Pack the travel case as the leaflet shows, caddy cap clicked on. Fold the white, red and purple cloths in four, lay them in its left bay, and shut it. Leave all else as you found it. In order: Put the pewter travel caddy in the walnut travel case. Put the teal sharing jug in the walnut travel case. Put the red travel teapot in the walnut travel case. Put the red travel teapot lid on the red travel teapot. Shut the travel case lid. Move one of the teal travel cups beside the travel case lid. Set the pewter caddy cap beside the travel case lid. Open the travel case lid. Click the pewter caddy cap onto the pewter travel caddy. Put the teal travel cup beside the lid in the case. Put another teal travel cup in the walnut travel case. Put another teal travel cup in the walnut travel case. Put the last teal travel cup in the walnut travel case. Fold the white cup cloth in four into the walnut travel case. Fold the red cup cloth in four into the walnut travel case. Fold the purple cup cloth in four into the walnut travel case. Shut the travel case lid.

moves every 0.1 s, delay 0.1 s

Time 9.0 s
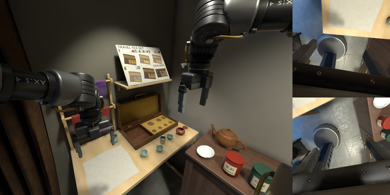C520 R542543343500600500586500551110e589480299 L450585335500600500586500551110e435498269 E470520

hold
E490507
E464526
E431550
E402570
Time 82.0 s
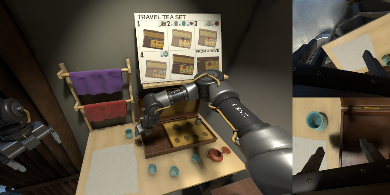C535 R492643359482593533588500548085e560550344 L398605305500600500545500589110e362514260 E486535

R466505502e467503497
R466505502e466506497
R468506502e469508496
R479504502e480506497
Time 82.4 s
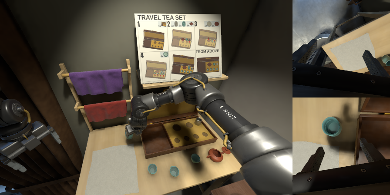C535 R478645360482593533588500548085e546552343 L398606305500600500545500589110e362514261 E486535

Re492499499
hold
hold
hold
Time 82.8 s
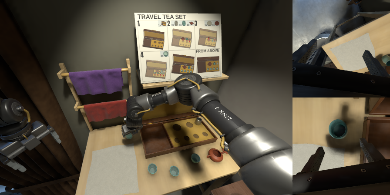C535 R475646360482593533588500548085e541553342 L398605305500600500545500589110e362514260 E486535

hold
hold
R500500501
hold
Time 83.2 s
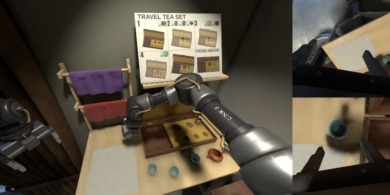C535 R475646360482593533588500548085e541553342 L398605305500600500545500589110e362514260 E486535

hold
hold
R498507503
R495513507
R494516509
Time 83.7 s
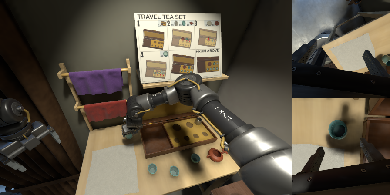C535 R474646361482593533588500548085e541554342 L398605305500600500545500589110e362514260 E486535

R495515510
R494515510
R494516509
R494515509
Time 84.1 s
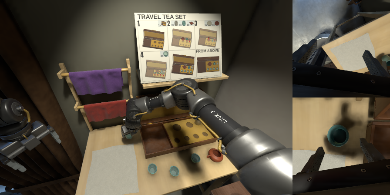C535 R472653365482593533588500548085e538559341 L398605305500600500545500589110e362514260 E486535

R495515509
R496512508
R497510506
R498509505
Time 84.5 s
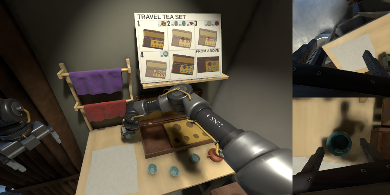C535 R470659369482593533588500548085e535564340 L398605305500600500545500589110e362514260 E486535

R497509504
R497508505
R497508505
hold
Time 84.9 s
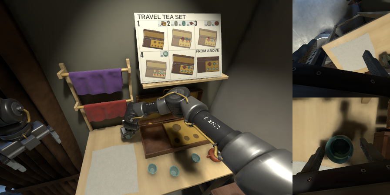C535 R468663371482593533588500548085e533567339 L398605305500600500545500589110e362514260 E486535

hold
R500500500
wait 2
R500499500500500500497
hold
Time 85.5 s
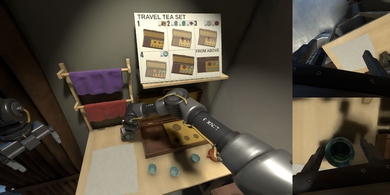C535 R468664371482593533588500548085e533568339 L398605305500600500545500589110e362514260 E486535

hold
R500500500500500500497
hold
R500500500500500500497
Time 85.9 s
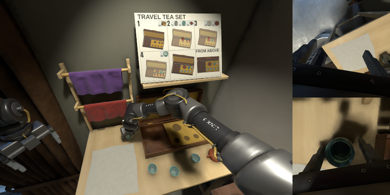C535 R468664371482593533588500548079e533568339 L398605305500600500545500589110e362514260 E486535

hold
R501500500500500500497
hold
R500500500500500500497
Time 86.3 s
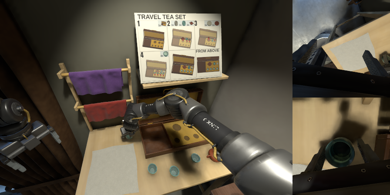C535 R468664371482593533588500548073e533568339 L398605305500600500545500589110e362514260 E486535

hold
R500500499500500500497
hold
R500500500500500500497
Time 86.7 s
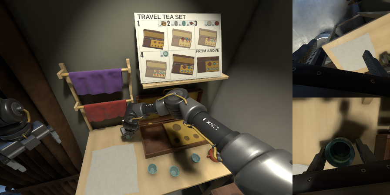C535 R468664371482593533588500548067e533568339 L398605305500600500545500589110e362514260 E486535

hold
R500500500500500500497
hold
R501499500500500500497
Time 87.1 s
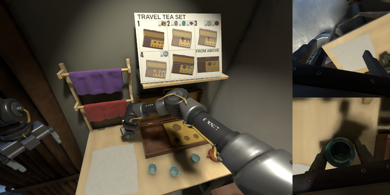C535 R468664371482593533588500548061e533568339 L398605305500600500545500589110e362514260 E486535

hold
R500499500500500500497
R500500500
R500500500500500500497
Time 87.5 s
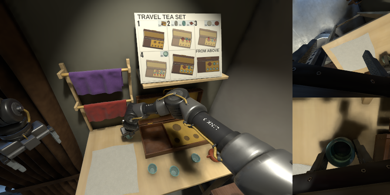C535 R468664371482593533588500548056e533568339 L398605305500600500545500589110e362514260 E486535

hold
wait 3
R501494495e500492501
R502487490
R503483488
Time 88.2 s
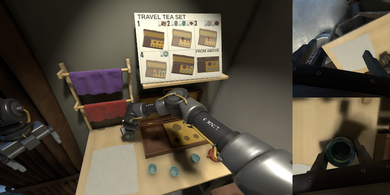C535 R468664371482593533588500548056e533568339 L398605305500600500545500589110e362514260 E486535

R504483488
R502483488
R504484489
R512486489
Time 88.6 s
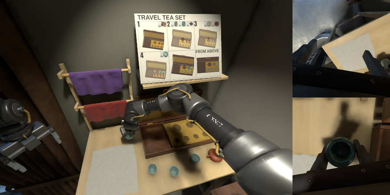C535 R469657366482593533588500548056e535563341 L398606305500600500545500589110e362514261 E486535

R522487489
R528489489e526488507
R528490490e525489505
R528490490e525489504
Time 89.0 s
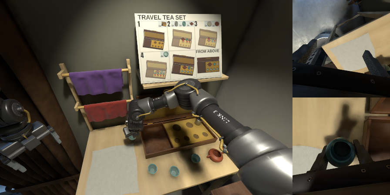C535 R477651361482593533588500548056e543558343 L398605305500600500545500589110e362514260 E486535

R528490491500501500500e525489504
R536494497500506500500e529493504
R543497505500510500500e533496503
R548500509499512500500e536498502
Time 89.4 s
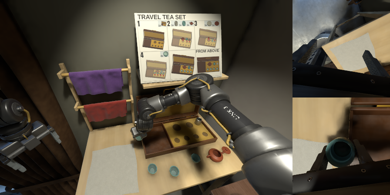C535 R490648359483593534589500545056e554554344 L398605305500600500545500589110e362514260 E486535

R549501509500513500500e536498500
R549500509500514500500
R549501509500514499500
R548501509500513499500
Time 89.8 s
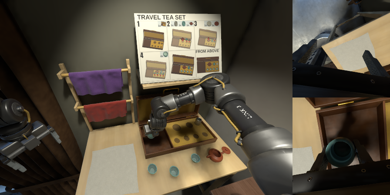C535 R509648362489593536596500528056e569554344 L398606305500600500545500589110e361514260 E486535

R547500509500513500500e540509492
R548500509500513500500e544519489
R549501508500513500500e544524486
R549500509500513500500e541520484
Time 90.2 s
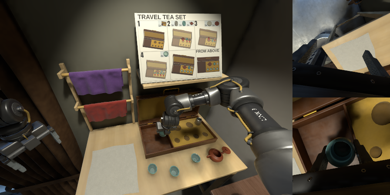C535 R529648366496593537600500509056e586557341 L398605305500600500545500589110e362514260 E486535

R548500508500513500500e536512484
R547500509500513500500e533507484
R548501509500513500500
R548500508500513499500
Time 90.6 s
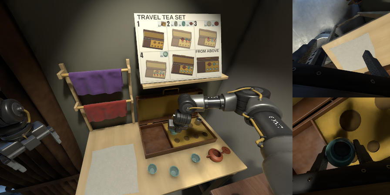C535 R549648370503593537600500491056e602563335 L398606305500600500545500589110e361514260 E486535

R546500509500512499500
R534502511500508500500
R521504514
R514505515
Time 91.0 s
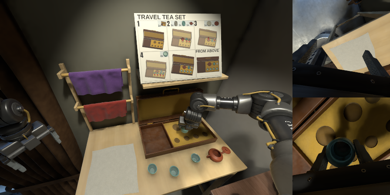C535 R566649374509593536597500475056e613563329 L398605305500600500545500589110e361514260 E486535

R513505516
R513504515
R513504515501500500500
R513504515
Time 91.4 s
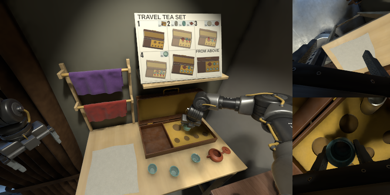C535 R572651380509593536597500475056e615564327 L398605305500600500545500589110e362514260 E486535

R512504515
R512504515e498499501
R513505515
R513505516
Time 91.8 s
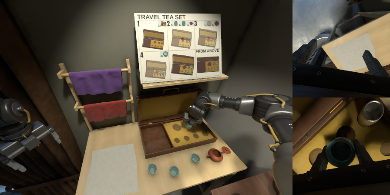C535 R577653386509593536597500475056e615565327 L398605305500600500545500589110e361514260 E486535

R512504514
R507502509
hold
hold
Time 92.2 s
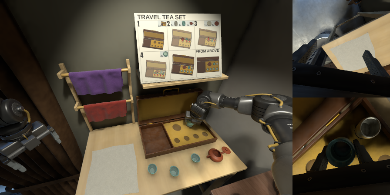C535 R582655392509593536597500475056e615565327 L398605305500600500545500589110e361514260 E486535

R500499499
hold
hold
R500501500
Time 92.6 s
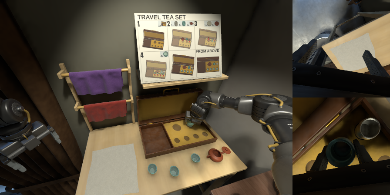C535 R582655392509593536597500475056e615566327 L398605305500600500545500589110e362514260 E486535

R500502500
R500502500
R501502500
R501503500
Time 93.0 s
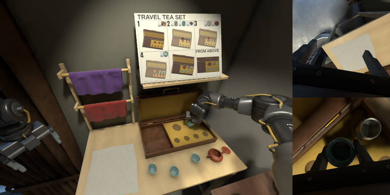C535 R582656392509593536597500475056e615566327 L398605305500600500545500589110e362514260 E486535

R500503500
R500503500
R500504500
R500504500
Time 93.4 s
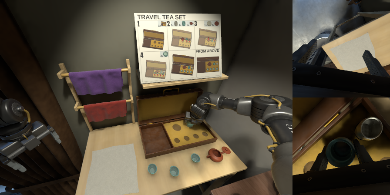C535 R582657392509593536597500475056e615567327 L398605305500600500545500589110e362514260 E486535

R500503500
R500502500
hold
hold
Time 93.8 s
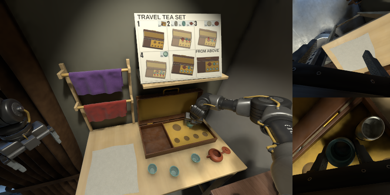C535 R582659392509593536597500475056e614568327 L398605305500600500545500589110e361514260 E486535

hold
hold
hold
R500499499
hold
hold
hold
R500500499500500500512
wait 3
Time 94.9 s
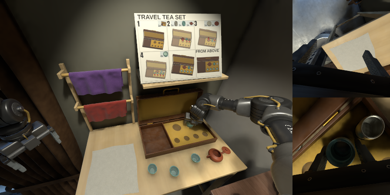C535 R582659392509593536597500475068e615568327 L398605305500600500545500589110e362514260 E486535

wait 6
R499493496
R498485492
R498481490
R497482489
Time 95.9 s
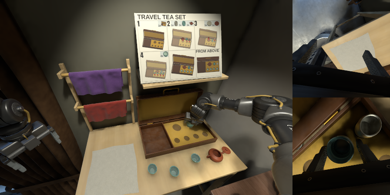C535 R582656390509593536597500475068e616566326 L398606305500600500545500589110e362514260 E486535

R497482489
R498483489499500500500
R499485483496495500500e510489494
R501489475493491501500e513487491
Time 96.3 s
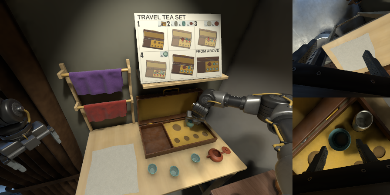C535 R581648386509593536597500475068e619563325 L398605305500600500545500589110e362514260 E486535

R503490470492488501500
R503492471492489502500
R502495481494493501500
hold
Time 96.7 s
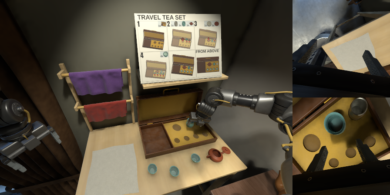C535 R582644375503596528599500489068e625559320 L398606305500600500545500589110e361514261 E486535

R499500500499499500500
hold
R500500500
R503500495498497499534
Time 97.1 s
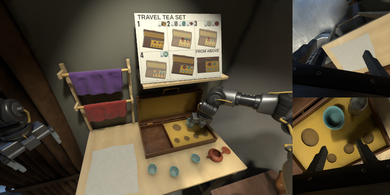C535 R582644373502597526600500492068e625558320 L398606305500600500545500589110e362514260 E486535

R507501487496491498500
R509501481493486497500
R510501479492485497500
R511501478492485497500
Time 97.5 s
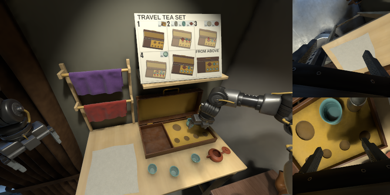C535 R584644369502598521600497503100e627558318 L398606305500600500545500589110e362514260 E486535

R511502478492485496500
R511502478492484496500
R510502479492484497500e503492498
R511501479492485497500e503487498
